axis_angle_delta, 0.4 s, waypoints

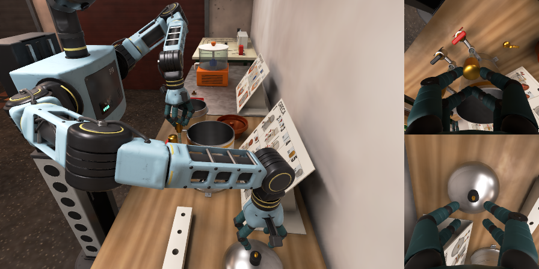R 590 -315 120, 1 0 -100, -99 -16 -1, 41, tips 19 -29 131, 19 28 131, -19 29 131, -19 -29 131. L 341 56 223, 10 -8 -99, 64 77 0, 23, tips 19 19 130, 19 -20 131, -19 -4 125, -19 5 125. Base. Camera 492 -646 634, -9 83 -55, 100 10 -2

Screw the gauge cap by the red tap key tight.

right position: 0.0 0.0 0.0; gripper: 4.1; thumb: 0.0 0.0 0.0; index: 0.0 0.0 0.0; middle: 0.0 0.0 0.0; ring: 0.0 0.0 0.0
left position: -1.8 -0.6 0.2; rotation: 0.00 -0.01 -1.00 62.2; gripper: 0.9; thumb: 0.0 -2.6 -1.2; index: 0.0 4.0 -2.4; middle: 0.0 2.2 -1.5; ring: 0.0 -2.3 -1.5
base: 0.0 0.0 0.0
